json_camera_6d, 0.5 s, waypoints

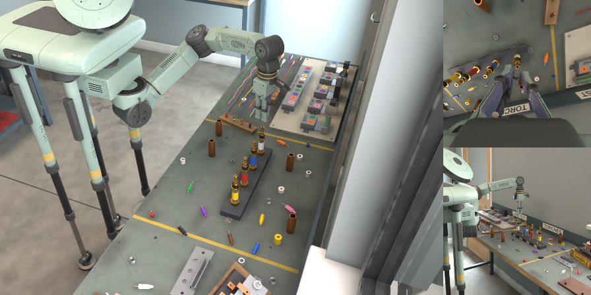R 146 -118 1376, 0 76 65, 64 -50 59, 17. Base. Camera 1854, 0 -77 -64
{"arm": {"position": [0.146, -0.118, 1.376], "rotation": [-0.768, -0.415, 0.489, 0.641, -0.496, 0.586], "gripper": 0.017}, "base": [0.000, 0.000, 0.000]}

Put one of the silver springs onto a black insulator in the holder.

{"arm": {"position": [0.147, -0.107, 1.386], "rotation": [-0.767, -0.394, 0.506, 0.641, -0.493, 0.588], "gripper": 0.012}, "base": [0.000, 0.000, 0.000]}
